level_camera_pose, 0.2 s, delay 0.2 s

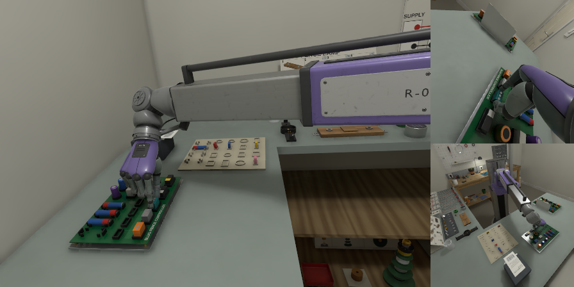R -179 333 513, -1 100 -2, -14 -2 -99, 7, tips 15 28 121, 15 68 123, 7 32 70, -7 29 65, -17 31 57. Base. Camera 376, -4 38 93, 99 10 0
R455583378499600498486498401007t500500500i500500500m500500500r500500500l500500500 B500500500

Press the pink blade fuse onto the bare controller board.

R463574384499600498468498405012t500497500i499503500m500501508r500500503l499501504
